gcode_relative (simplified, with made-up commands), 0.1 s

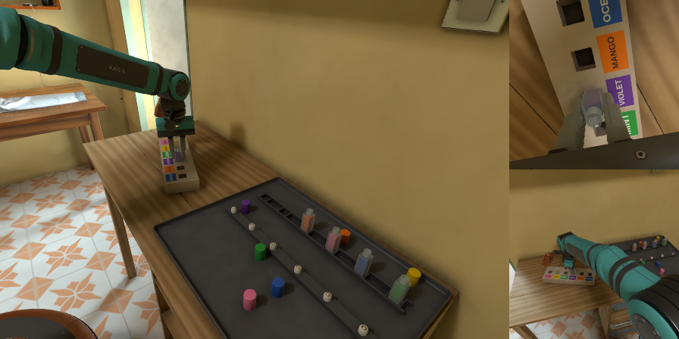R 686 155 832, 0 0 -100, -91 41 0, 21. Camera 289 -605 1278, 60 61 -51, 73 -68 5

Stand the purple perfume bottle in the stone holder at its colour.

G91 G1 X0.0 Y0.0 Z0.0 A0.0 B0.0 C0.0 S34.2
